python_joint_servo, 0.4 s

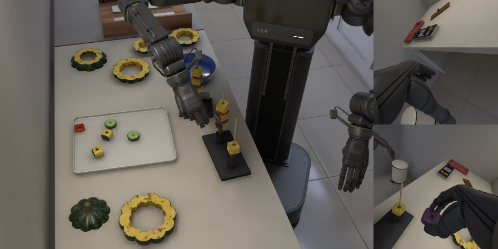R joints 101 54 -102 101 107 -47 9, 536 -147 1011, -18 22 -96, 80 61 -1, 28, tips 12 18 104, 20 59 105, 5 59 105, -8 36 47, -18 35 43. L joints 51 65 -64 119 42 -66 57, 502 260 886, 0 0 -100, -100 0 0, 81, tips 13 10 103, 18 -89 104, 3 -90 105, -11 -90 102, -24 -88 86. Torso joints 705. Base. Camera 1397 91 1850, -68 -22 -70, -31 95 0
right.servo_j([1.761, 0.945, -1.780, 1.756, 1.861, -0.822, 0.162])
right.gripper.move(0.028)
right.move_thumb(0.012, 0.018, 0.104)
right.move_index(0.020, 0.059, 0.105)
right.move_middle(0.005, 0.059, 0.105)
right.move_ring(-0.008, 0.036, 0.047)
right.move_little(-0.018, 0.035, 0.043)
left.servo_j([0.898, 1.143, -1.122, 2.079, 0.724, -1.157, 1.000])
left.gripper.move(0.081)
left.move_thumb(0.013, 0.010, 0.103)
left.move_index(0.018, -0.089, 0.104)
left.move_middle(0.003, -0.090, 0.105)
left.move_ring(-0.011, -0.090, 0.102)
left.move_little(-0.024, -0.088, 0.086)
torso.move(0.705)
base.move(0.000, 0.000, 0.000)

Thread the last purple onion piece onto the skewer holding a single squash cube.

right.servo_j([1.793, 0.779, -1.738, 1.695, 1.963, -0.868, 0.094])
right.gripper.move(0.013)
right.move_thumb(0.013, 0.033, 0.101)
right.move_index(0.019, 0.050, 0.103)
right.move_middle(0.005, 0.053, 0.103)
right.move_little(-0.018, 0.034, 0.043)
left.servo_j([0.898, 1.143, -1.122, 2.081, 0.725, -1.158, 1.001])
